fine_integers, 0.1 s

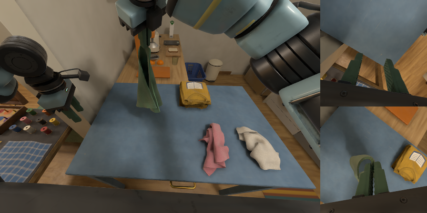R 556 70 1214, 48 12 -87, 69 -66 29, 5. L 415 317 1018, 1 -1 -100, -94 -35 -1, 40. Base. Head 3 48. Camera 182 4 1333, 67 3 -74, 5 -100 0
55644,7021,121355,26714,12442,7732,484,41469,31714,101772,-25793,17925,-174,4046,0,0,0,521,8384

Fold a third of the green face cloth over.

55735,7972,121069,28300,11074,7713,654,41466,31721,101767,-25796,17926,-176,4046,12,-21,1,524,8383
